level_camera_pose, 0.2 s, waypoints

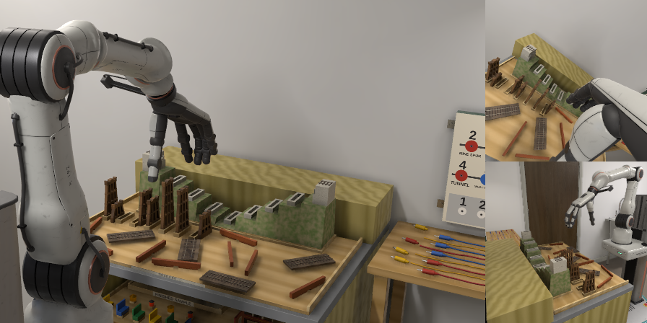R -143 483 1479, 0 100 0, 46 0 89, 136, tips 21 -16 175, 30 148 177, 6 149 178, -18 150 173, -40 147 146. Base. Camera 1597, 1 30 95, 100 -3 0
R464621620500600500546500589136t500500500i500500500m500500500r500500500l500500500 B500500500

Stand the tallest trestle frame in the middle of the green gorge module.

R464630620500600500546500589136
